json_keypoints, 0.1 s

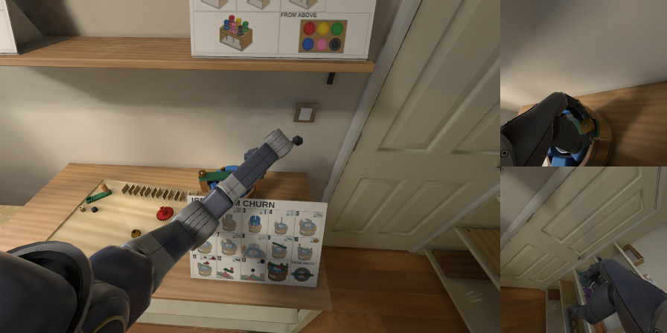R 352 -399 1278, 26 -33 -91, 89 -29 36, 41, tips 15 19 125, 21 75 126, 4 74 125, -12 74 122, -27 77 110. L 650 139 1048, -1 0 -100, -72 -69 0, 22, tips 16 -28 124, 24 -66 126, 6 -65 125, -10 -40 65, -21 -39 58. Base. Camera 112 21 1597, 69 20 -69, 28 -96 0
{"right": {"points": [320.5, -360.3, 1387.3, 325.1, -390.7, 1267.5, 378.8, -408.3, 1289.3], "thumb": [15.0, 18.9, 124.7], "index": [20.6, 74.7, 125.8], "middle": [4.3, 74.2, 125.5], "ring": [-12.5, 74.4, 121.8], "little": [-27.4, 76.5, 109.6]}, "left": {"points": [651.5, 138.0, 1168.5, 635.0, 123.9, 1048.5, 665.7, 153.2, 1048.4], "thumb": [15.5, -27.8, 124.5], "index": [23.9, -65.9, 125.7], "middle": [6.1, -64.6, 124.8], "ring": [-10.2, -40.1, 64.9], "little": [-21.3, -38.9, 58.0]}, "base": [0.0, 0.0, 0.000]}

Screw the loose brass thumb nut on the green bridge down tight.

{"right": {"points": [320.9, -360.7, 1387.0, 325.3, -391.2, 1267.1, 379.3, -408.9, 1289.1], "thumb": [15.1, 18.2, 124.5], "index": [20.2, 74.4, 125.8], "middle": [4.3, 74.1, 125.5], "ring": [-12.5, 74.6, 121.9], "little": [-27.5, 76.7, 109.6]}, "left": {"points": [651.3, 137.3, 1167.9, 637.5, 133.8, 1048.0, 663.4, 140.8, 1047.8], "thumb": [15.5, -40.8, 121.5], "index": [22.9, -55.9, 123.7], "middle": [6.1, -58.6, 122.8], "ring": [-10.2, -40.1, 61.9], "little": [-20.3, -39.9, 55.0]}}
